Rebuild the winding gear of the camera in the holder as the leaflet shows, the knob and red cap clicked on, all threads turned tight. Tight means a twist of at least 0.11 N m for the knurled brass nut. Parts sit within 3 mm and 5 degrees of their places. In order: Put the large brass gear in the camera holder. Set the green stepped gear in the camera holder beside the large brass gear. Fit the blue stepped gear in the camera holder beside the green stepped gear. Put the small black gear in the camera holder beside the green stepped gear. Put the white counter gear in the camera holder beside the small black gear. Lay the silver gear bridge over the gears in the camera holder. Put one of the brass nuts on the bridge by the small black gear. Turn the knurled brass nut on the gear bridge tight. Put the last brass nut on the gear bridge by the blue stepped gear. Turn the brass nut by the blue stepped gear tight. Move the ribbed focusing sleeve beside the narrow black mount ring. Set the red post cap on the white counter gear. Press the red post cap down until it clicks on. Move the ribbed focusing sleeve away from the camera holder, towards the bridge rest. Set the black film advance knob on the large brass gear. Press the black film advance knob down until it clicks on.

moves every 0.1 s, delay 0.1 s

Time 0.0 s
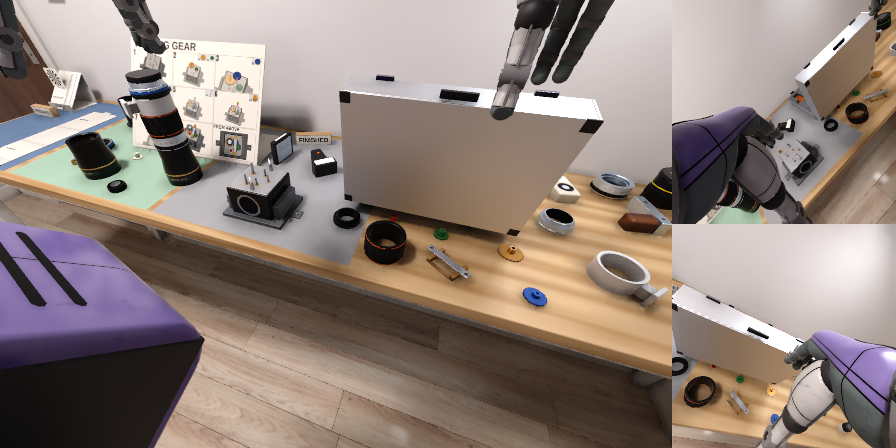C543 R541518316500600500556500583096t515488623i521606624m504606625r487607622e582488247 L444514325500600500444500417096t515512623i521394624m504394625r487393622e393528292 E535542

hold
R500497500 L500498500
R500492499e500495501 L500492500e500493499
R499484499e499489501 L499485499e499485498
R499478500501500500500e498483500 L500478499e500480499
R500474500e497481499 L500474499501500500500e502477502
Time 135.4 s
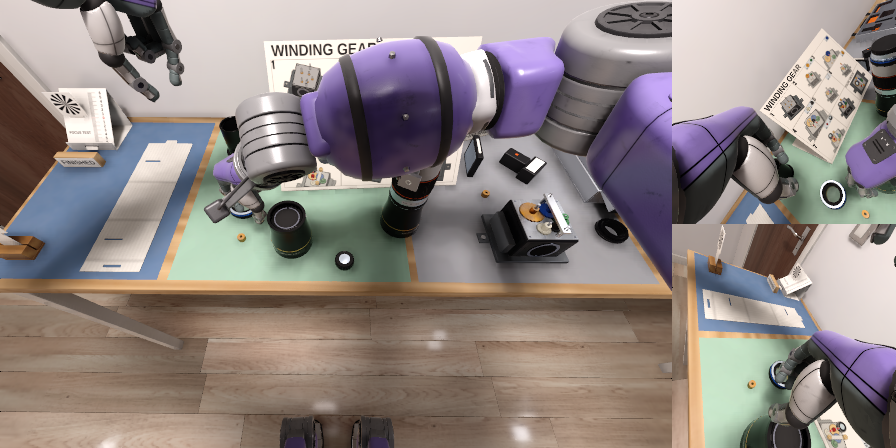C557 R461604318500600499430501571027t515526624i524568626m507568625r490540566e555537307 L447550336500600500451500413011t515472624i515435626m506456574r490460566e384519262 E500557

R473548499501507500500e465535493
R479540499500506500500e472529492
R486526500501504500500e482518494
R495512500501502500500
hold
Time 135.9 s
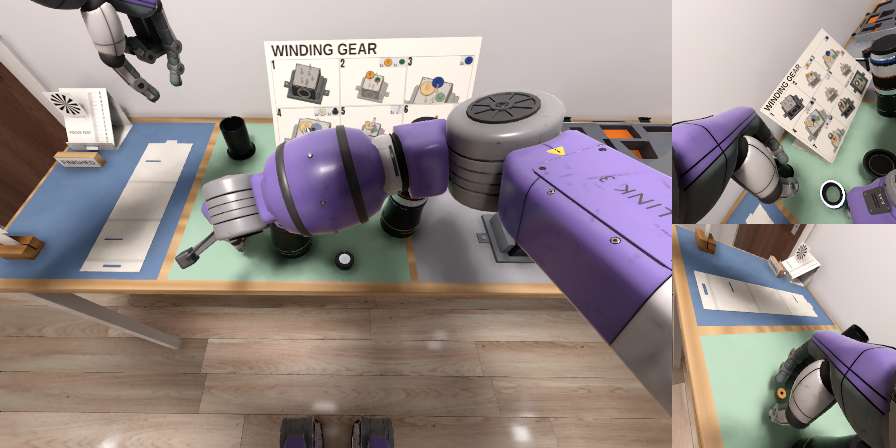C557 R452618318500600500435500576027t515526624i524568626m507568625r490540566e542549304 L447550336500600500451500413011t515472624i515435626m506456574r490460566e384519262 E500557

hold
hold
hold
R499507507
R498513514e498512496
R498516516e498519493
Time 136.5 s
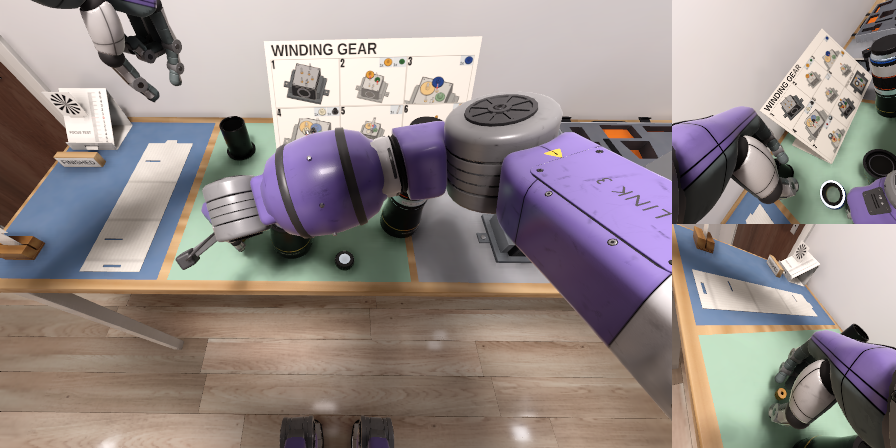C557 R452621321500600500435500576027t515526624i524568626m507568625r490540566e541552304 L447550336500600500451500413011t515472624i515435626m506456574r490460566e384519262 E500557

R498515514e498520492
R499514509e498518493
R499512504e499514494
R499507501e500508496
hold
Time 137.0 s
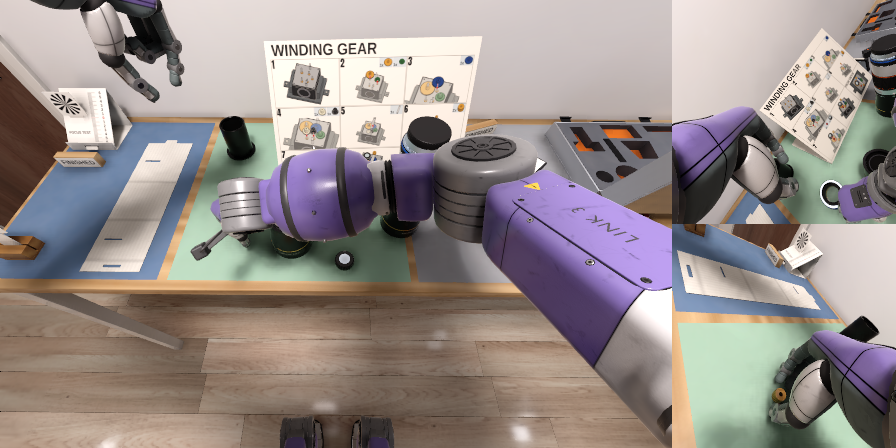C557 R451627325500600500435500576027t515526624i524568626m507568625r490540566e541560300 L447550336500600500451500413011t515472624i515435626m506456574r490460566e384519262 E500557

hold
Rt500502500i500496500m500497500
Rt500504500i500494500m500495500
Rt500504500i500494500m500495500
Rt500504500i500493500m500495500
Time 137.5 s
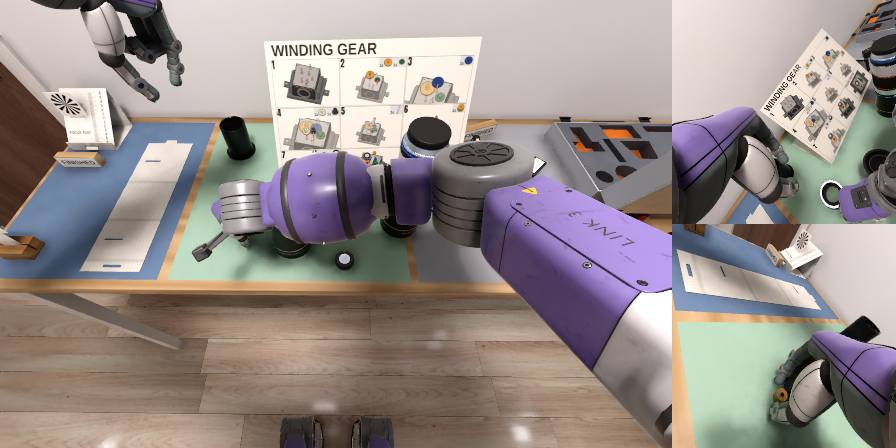C557 R451627325500600500435500576019t515529624i524563626m507563625r490540566e541560300 L447550336500600500451500413011t515472624i515435626m506456574r490460566e384519262 E500557

Rt500504500i500493499m500495500
Rt500504500i500492499m500495500
Rt500504500i500493500m500494500
Rt500499500i500495500m500499500
Rt500503499i499499499m500498499
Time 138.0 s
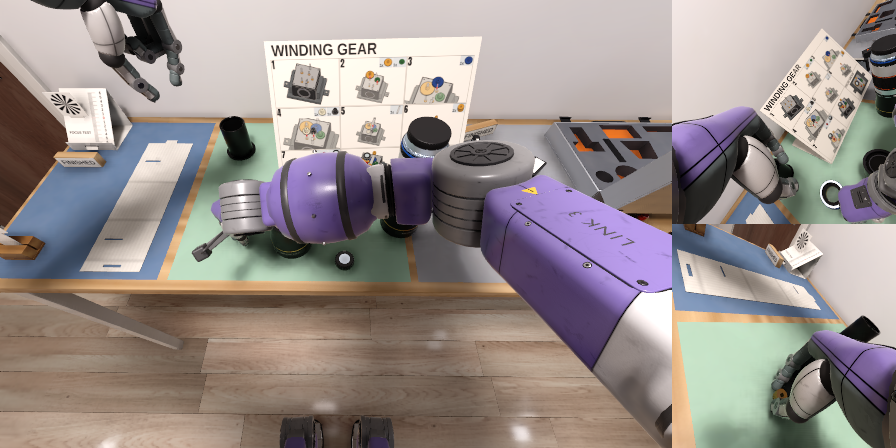C557 R451627325500600500435500576010t515531625i524554626m507558626r490540566e541560300 L447550336500600500451500413011t515472624i515435626m506456574r490460566e384519262 E500557

Rt501509497i499499498m499496497r500500498
Rt501509498i499500499m499497498r500500497
Ri499498499
Rm500497499r500500497
Rr500500497
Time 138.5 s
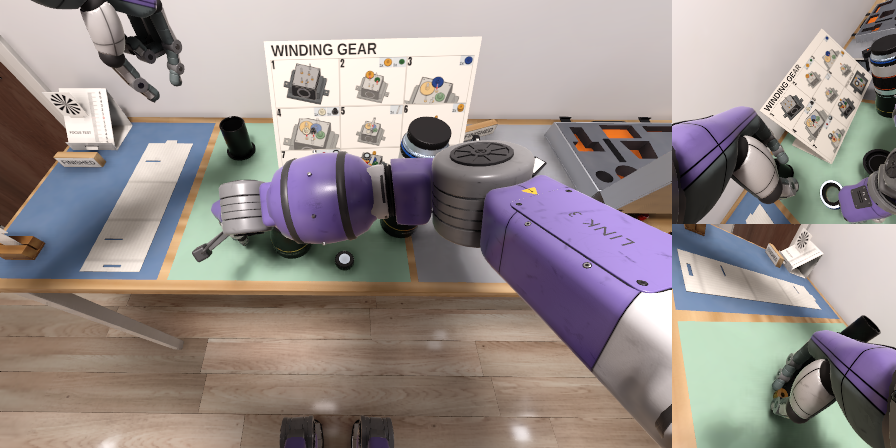C557 R451627325500600500435500576009t515533624i523556625m506558625r490540562e541560300 L447550336500600500451500413011t515472624i515435626m506456574r490460566e384519262 E500557

hold
R500498500t500506498i500497499m500496499r500501498
R501486500
R502472500
R508459500r500501499
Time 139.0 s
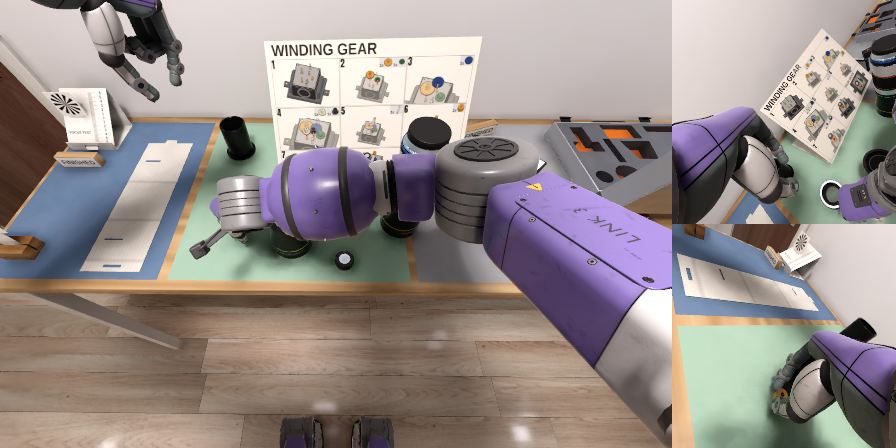C557 R452619325500600500435500576008t515534624i524555625m506558626r490541559e542557302 L447550336500600500451500413011t515472624i515435626m506456574r490460566e384519262 E500557

R515450499e519472512
R519446499t500507498i499497499m500495498r500501499e522468511
R520445498t500508498i499496499r500500499e523468509
R521443498r500500498e522468507
R521445498e521468505
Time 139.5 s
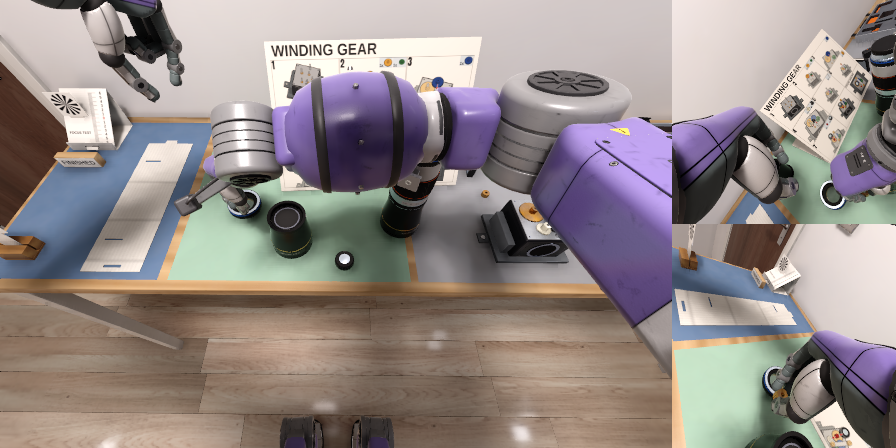C557 R461593324500600500435500576008t515534624i524555625m506558626r490542557e554541307 L447550336500600500451500413011t515472624i515435626m506456574r490460566e384519262 E500557

R521443499r500501499e521467503
R523444498r500501499e521468500
R527447497e524470498
R532451497e528472495
R539457497
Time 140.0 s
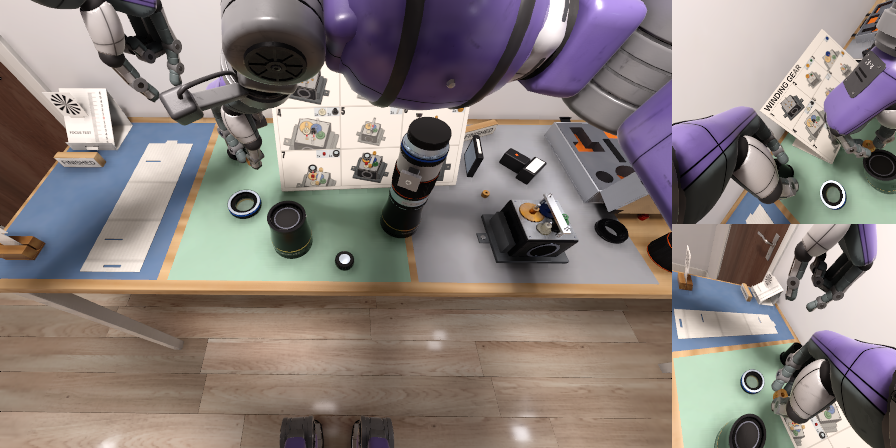C557 R478561323500600500435499576008t515534624i524555625m506558626r490543556e567525307 L447550336500600500451500413011t515472624i515435626m506456574r490460566e384519262 E500557

R545462497
R551471496
R556479496
R557489495e550499472
R558495495e551501466
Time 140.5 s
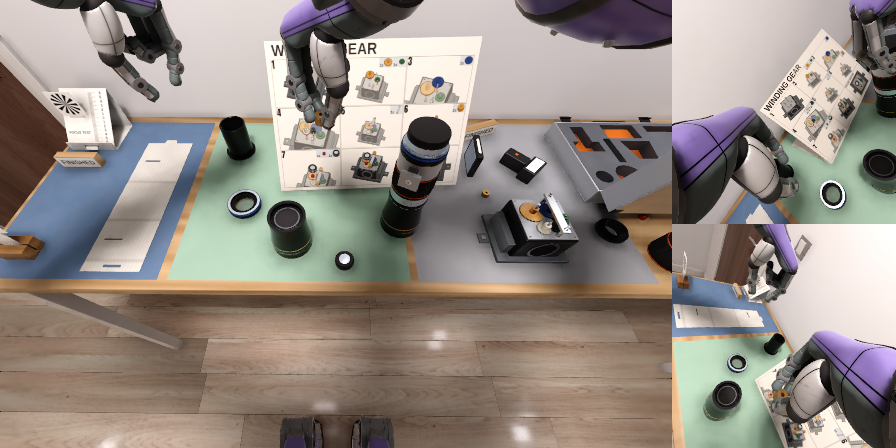C557 R506549321500600500435499576008t515534624i524555625m506558626r490543556e593520296 L447550336500600500451500413011t515472624i515435626m506456574r490460566e384519262 E500557

R559498495
R560500495
R560500495
R559500495
R558501495t502508498
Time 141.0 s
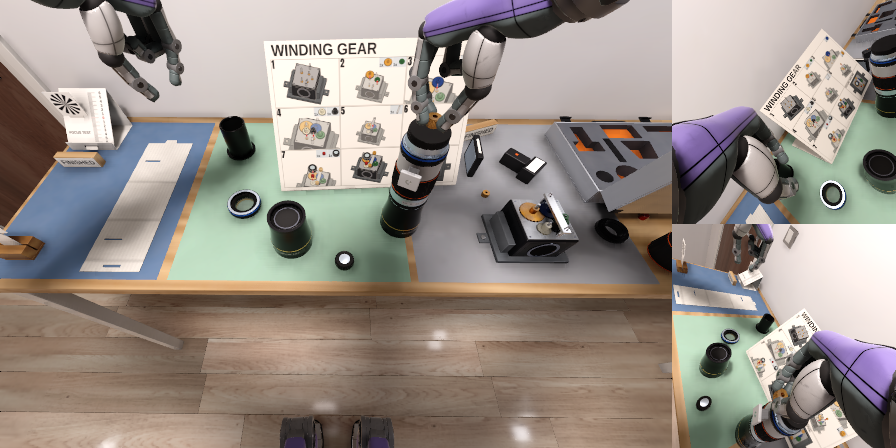C557 R535549319500600500435499576008t515534624i524555625m506558626r490543556e617524272 L447550336500600500451500413011t515472624i515435626m506456574r490460566e384519262 E500557

R556502496
R545502497
R532503498
R517503499
hold
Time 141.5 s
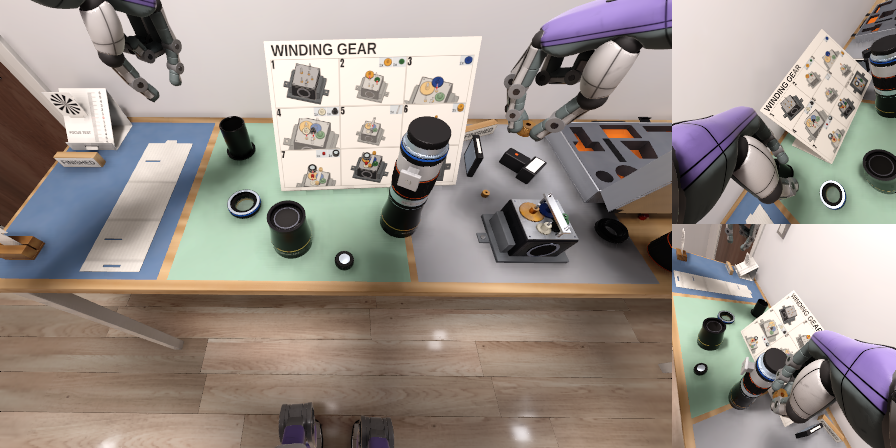C557 R557550317500600500435500576008t515534624i524555625m506558626r490543556e626525252 L447550336500600500451500413011t515472624i515435626m506456574r490460566e384519262 E500557

R500500500
hold
B501500500
B510500500
B524501500
